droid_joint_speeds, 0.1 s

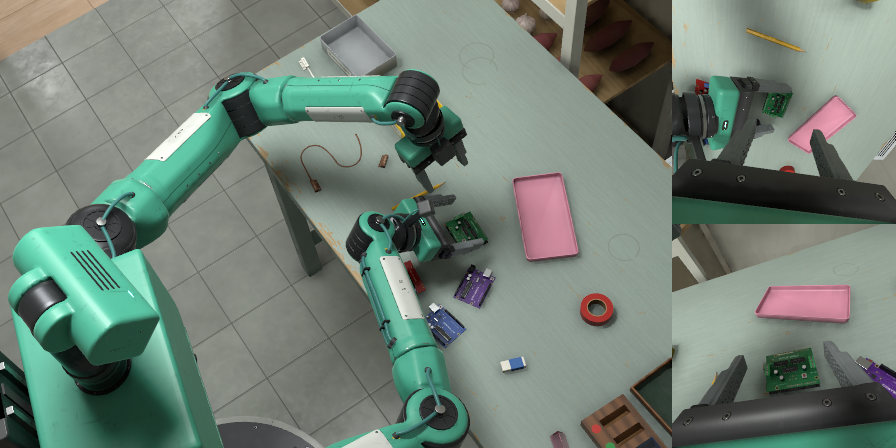R joints 70 -8 -94 76 10 -78 -87, 665 210 55, 86 9 -51, 7 -100 -5, 94. L joints 68 41 -52 96 -108 102 -31, 653 247 180, 17 -11 -98, 96 24 14, 66. Torso joints 585. Camera 329 -616 1595, 7 51 -86, 93 -35 -14

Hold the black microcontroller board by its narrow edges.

[0.00, 0.00, 0.00, 0.00, 0.00, 0.00, 0.00, 0.15, 0.32, -0.48, -0.50, -0.78, 0.03, 0.09, -0.47, 0.40, -0.003]
